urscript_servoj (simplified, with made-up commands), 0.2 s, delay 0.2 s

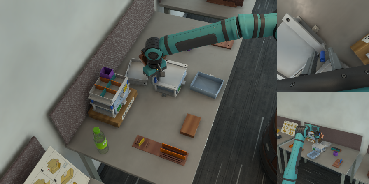R joints -38 35 75 0 69 47, 780 563 719, 0 0 -100, 16 99 0, 30. Camera 94 1246 1860, 48 -39 -78, -70 -71 -8
servoj([-0.6646, 0.6149, 1.3163, -0.0014, 1.2037, 0.8290])
rq_move(185)

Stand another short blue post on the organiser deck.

servoj([-0.6476, 0.5687, 1.2789, -0.0008, 1.2854, 0.8119])
